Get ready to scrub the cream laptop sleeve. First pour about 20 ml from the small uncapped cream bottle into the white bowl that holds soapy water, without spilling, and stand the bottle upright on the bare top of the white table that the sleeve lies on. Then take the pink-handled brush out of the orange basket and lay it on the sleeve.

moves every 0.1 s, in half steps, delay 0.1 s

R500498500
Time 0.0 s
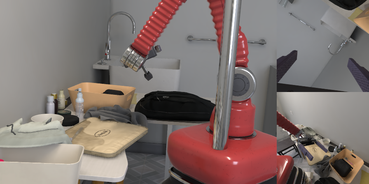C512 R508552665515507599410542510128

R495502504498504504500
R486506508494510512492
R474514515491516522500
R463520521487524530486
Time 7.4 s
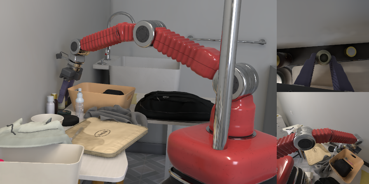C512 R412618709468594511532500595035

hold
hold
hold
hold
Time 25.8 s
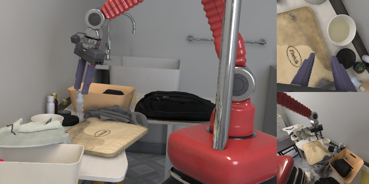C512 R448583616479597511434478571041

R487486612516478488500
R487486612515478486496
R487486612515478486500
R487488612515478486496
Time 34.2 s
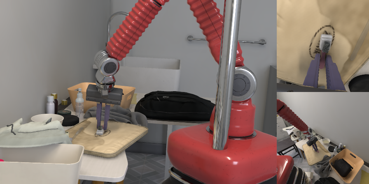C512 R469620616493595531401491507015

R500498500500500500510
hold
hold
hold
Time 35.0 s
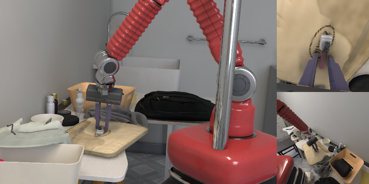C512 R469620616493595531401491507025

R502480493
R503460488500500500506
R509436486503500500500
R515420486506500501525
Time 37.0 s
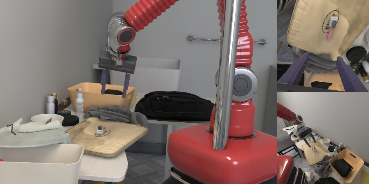C512 R479585614490588546401486505070

hold
hold
hold
hold
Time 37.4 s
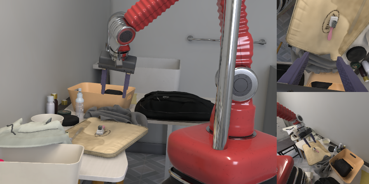C512 R479585614490588546401486505070

hold
hold
hold
hold
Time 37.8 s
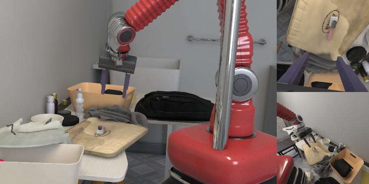C512 R479585614490588546401486505070

done
